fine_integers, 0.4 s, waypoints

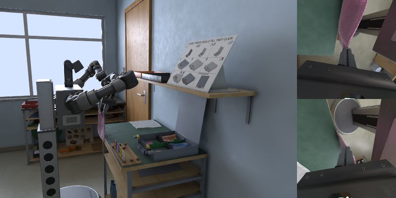R 299 -63 991, -29 21 -93, -96 -1 29, 2. L 304 161 987, -30 -10 -95, -95 4 30, 3. Base. Camera -53 -1699 1381, 40 90 -17, 91 -40 1
29916,-6258,99082,21196,-21710,-5570,236,30378,16103,98666,19886,-20323,-2058,304,0,0,0

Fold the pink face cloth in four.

35593,-6365,98998,21878,-22298,-4585,435,36069,16067,98456,20439,-20899,-1061,580,54,1,-1
